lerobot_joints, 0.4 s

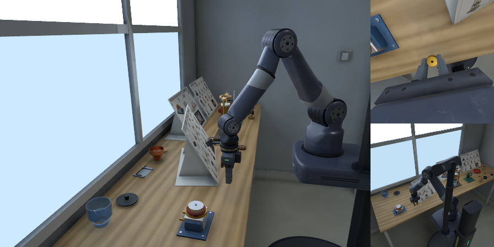R joints -32 46 95 0 39 -148, 424 225 871, -1 -1 -100, 0 -100 1, 25. Torso joints 545. Base. Camera 300 1193 1420, 28 -91 -31, -96 -28 -4
{"j1.pos": -31.7, "j2.pos": 45.9, "j3.pos": 95.1, "j4.pos": -0.1, "j5.pos": 39.5, "j6.pos": -148.3, "grip.pos": 23, "t1.pos": 544.5, "forward.pos": 0.0, "left.pos": 0.0, "turn_left.pos": 0.0}

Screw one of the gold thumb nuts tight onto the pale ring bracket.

{"j1.pos": -31.8, "j2.pos": 45.9, "j3.pos": 95.1, "j4.pos": -0.2, "j5.pos": 39.5, "j6.pos": -148.2, "grip.pos": 0, "t1.pos": 544.5, "forward.pos": 1.2, "left.pos": -118.5, "turn_left.pos": 0.0}
